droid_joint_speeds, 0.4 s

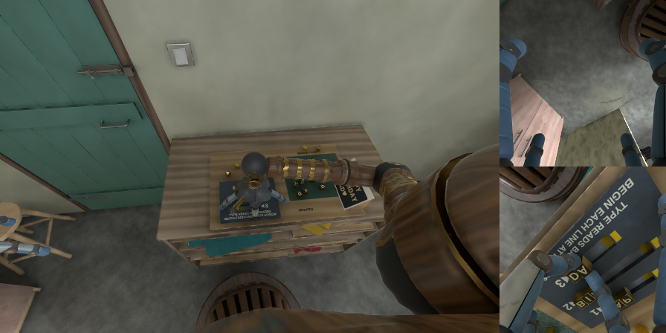R joints 59 54 -112 128 49 -97 84, 444 -134 53, 0 0 -100, 98 -18 0, 18, tips 0 -18 179, 129 0 170, 0 20 179, -130 0 170. L joints -72 -66 103 133 80 -115 110, 365 555 300, 0 0 -100, 0 -100 0, 195, tips 0 110 179, 110 0 179, 0 -110 179, -110 0 179. Torso joints 412. Base. Head -16 55. Camera 103 -18 846, 55 -16 -82, -28 -96 0

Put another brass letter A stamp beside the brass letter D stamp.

[0.02, 0.00, -0.01, 0.00, -0.01, 0.01, -0.01, 0.98, 0.000, 0.000, 0.000, 0.000, 0.000, 0.000, 0.000, 0.000, 0.000, 0.000, 0.000, 0.000, 0.00, 0.00, 0.00, 0.00, 0.00, 0.00, 0.00, 0.00, 0.000, 0.000, 0.000, 0.000, 0.000, 0.000, 0.000, 0.000, 0.000, 0.000, 0.000, 0.000, 0.000, 0.000, 0.000, 0.000, 0.00, 0.00]
